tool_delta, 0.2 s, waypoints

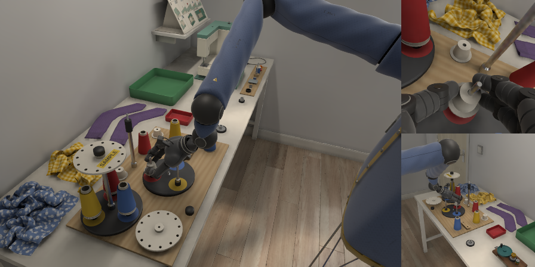R -152 670 737, -69 68 25, 11 -25 96, 21, tips 0 -24 176, 15 15 175, -15 25 179. Base. Camera 1503, 2 58 81, 100 -4 0

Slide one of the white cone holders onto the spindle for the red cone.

R499500500500500500504t500498499i500503500m500503499 B500500500
